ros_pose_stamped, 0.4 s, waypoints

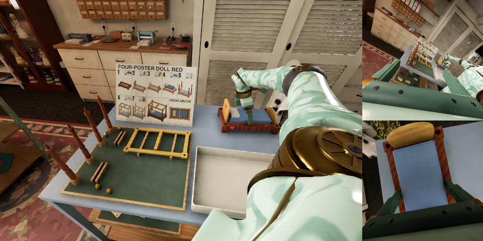R 296 -755 63, -27 -22 -94, -63 78 0, 110. L 353 405 368, 49 -86 -14, -78 -51 36, 110. Base. Head -48 40. Camera 130 -63 545, 51 -57 -64, -74 -67 0
right_pose: {position: {x: 0.2962, y: -0.7553, z: 0.0633}, orientation: {x: 0.330, y: -0.927, z: 0.058, w: 0.167}}
right_gripper: {position: 0.1100}
left_pose: {position: {x: 0.3528, y: 0.4047, z: 0.3684}, orientation: {x: 0.711, y: -0.252, z: 0.499, w: 0.427}}
left_gripper: {position: 0.1100}
base: {forward: 0.0000, left: 0.0000, turn_left: 0.000}
head: {pan: -0.838, tilt: 0.697}

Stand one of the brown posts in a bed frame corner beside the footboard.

right_pose: {position: {x: 0.2960, y: -0.7547, z: 0.0741}, orientation: {x: 0.330, y: -0.927, z: 0.058, w: 0.168}}
left_pose: {position: {x: 0.3531, y: 0.4048, z: 0.3684}, orientation: {x: 0.711, y: -0.252, z: 0.499, w: 0.427}}
base: {forward: -0.0001, left: -0.0002, turn_left: 0.000}
